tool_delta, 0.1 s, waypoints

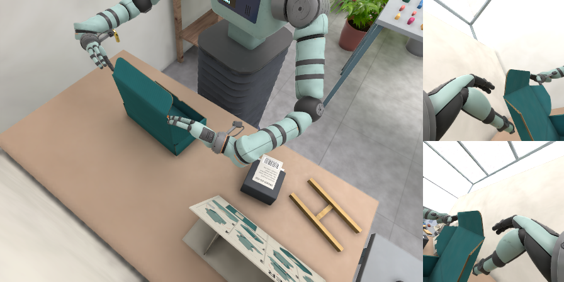R -321 606 648, 59 50 -63, -1 -78 -63, 75, tips 12 -5 104, 18 83 106, 4 83 105. L -53 605 413, -72 50 49, 62 78 10, 75, tips 13 4 105, 18 -83 105, 4 -83 105. Base. Camera 1645, 5 86 51, 100 -6 0

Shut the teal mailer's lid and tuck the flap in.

R523512539500500502500t500501500i500500500m500500500 L523488540501500498499t500500500i500500500m500501500 B500500500
